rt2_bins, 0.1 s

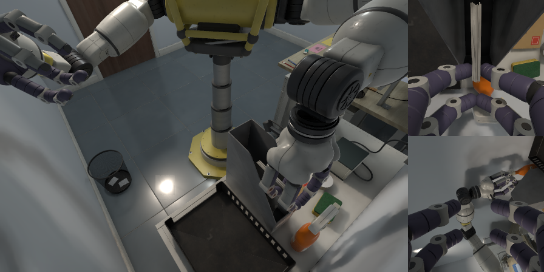R 835 -167 558, 6 99 -16, -19 -14 -97, 50, tips 29 -38 234, 29 38 235, -29 38 235, -29 -37 235. L 829 369 235, 8 8 -99, -75 66 0, 7, tips 30 17 234, 29 -16 234, -29 -9 233, -29 10 233. Camera 1134 241 796, -61 -21 -76, -26 96 -6

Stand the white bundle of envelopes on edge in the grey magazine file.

0 128 128 128 128 128 128 192 128 128 128 128 128 128 128 128 128 128 128 128 128 128 127 128 128 128 255 128 128 128 128 128 128 128 128 128 128 128 128
